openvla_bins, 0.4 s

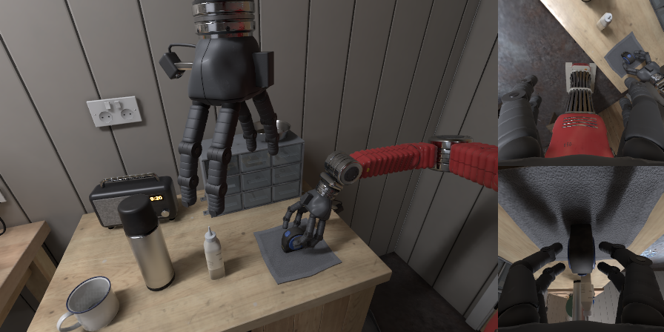R 138 201 701, -46 83 30, 27 45 -85, 54, tips 18 -35 147, 18 35 147, -18 35 147, -18 -35 147. L -15 1 309, 5 87 48, 47 -45 76, 126, tips 18 74 147, 18 -74 147, -18 -74 147, -18 74 147. Camera 1445, -5 -87 -48

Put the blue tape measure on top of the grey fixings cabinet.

126 134 130 128 128 128 94 128 129 128 128 128 128 128 128 128 128 128 128 128 128 128 128 128 128 255 128 128 128 128 128 128 128 128 128 128 128 128
